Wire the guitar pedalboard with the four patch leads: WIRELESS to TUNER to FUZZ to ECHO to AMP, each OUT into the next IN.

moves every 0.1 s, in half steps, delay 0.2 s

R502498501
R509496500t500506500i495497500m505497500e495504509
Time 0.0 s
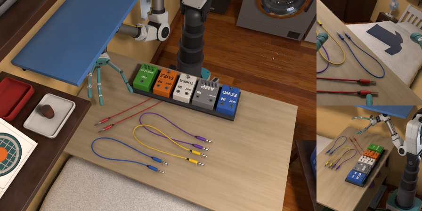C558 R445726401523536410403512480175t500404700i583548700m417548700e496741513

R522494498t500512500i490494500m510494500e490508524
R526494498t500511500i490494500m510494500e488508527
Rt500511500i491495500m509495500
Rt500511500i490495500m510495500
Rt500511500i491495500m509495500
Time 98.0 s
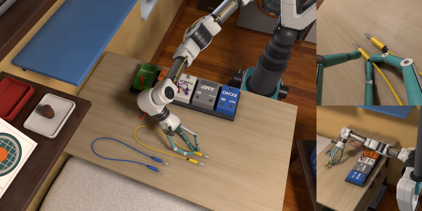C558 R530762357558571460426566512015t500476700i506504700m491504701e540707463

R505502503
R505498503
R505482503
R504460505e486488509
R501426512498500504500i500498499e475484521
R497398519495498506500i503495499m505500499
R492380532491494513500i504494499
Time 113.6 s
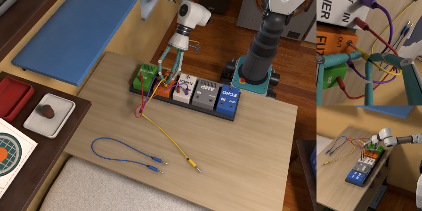C558 R504733426466574442463433436015t500476700i508503701m492503701e510697555

hold
hold
R506498505
R507500508
R510502512
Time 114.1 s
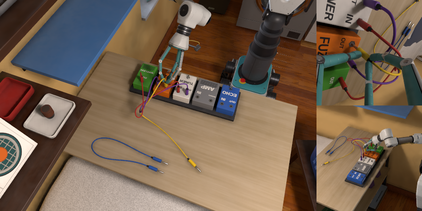C558 R504734427466574442463433436015t500476700i508503701m492503701e510697556

R510504515
R510508515
R509510514
R508516511
R505524507
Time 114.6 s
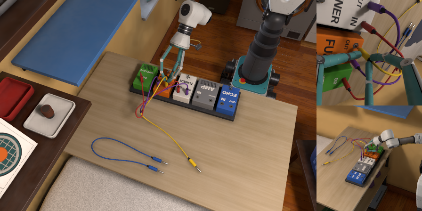C558 R506735429466574442463433436015t500476700i508504701m492504701e510695559

R505530507
R505536507
R507538508
R507542508i493494498m510493497
R505542507i493491497m508492497
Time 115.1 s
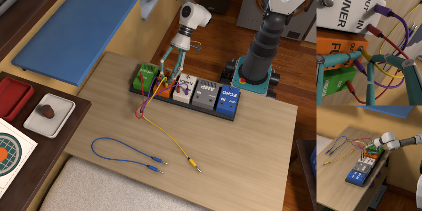C558 R506738431465573441463432437019t500476700i508509702m492509702e510695561

R503534504m507490497
R502514501
R500500496i493489497
R497490492i496492498
R497486492
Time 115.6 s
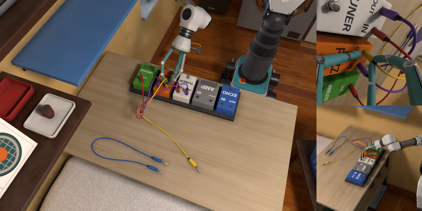C558 R507741431465573441463432437022t500476700i508511702m492511702e511695562

R500488496
Ri495498499m506496498
Ri495500499m506498498
Ri495499499m506499498
Rm506498498
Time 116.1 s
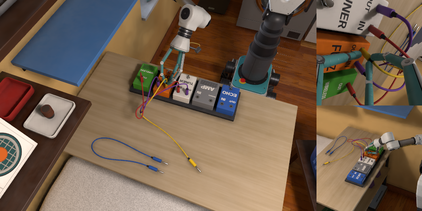C558 R506740430466574442463433436016t500476700i509505701m492504701e511696560

Ri495498498
R507488508i497499499m503499499
R515476519i500501500m500501500
R520452531499502497500t500499500i501501500m499501500
R525426538497504492500t500497500i504502500m496502500
R520412531493512478500t500493500i510506499m490506499
R515414519489522460500t500496500i510506499m489507499
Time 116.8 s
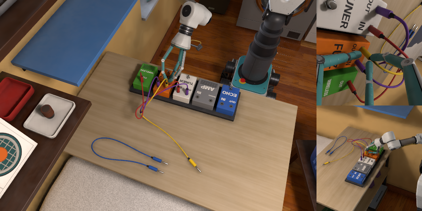C558 R507737432466574442462433436016t500475700i509505701m493504701e510693562

R508428502487530443500t500500499i506504499m492505499
R506442489487534434500t500503500e497456510
R504452480489536431500t500504500
R507460474492538430500t500504501m501500500
R511466465493540431500t500504500
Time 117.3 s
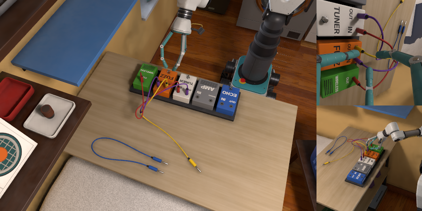C558 R511722436479578441436443448036t500472699i519511700m481511700e509680567

R515470458498540431500t500504500
R522476450502540431500
R527480444504538432500
R536486435508538434500
R543492427510538433500
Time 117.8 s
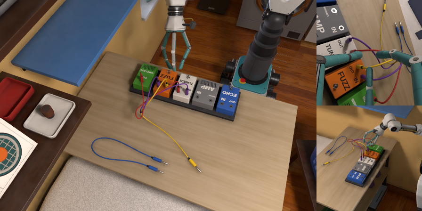C558 R514715428502580441405483474031t500478700i519511700m481511700e508687558

R551498420514538435500
R558506415517536437500
R564514412520536440500
R568522409521534443500
R572530407523532444500
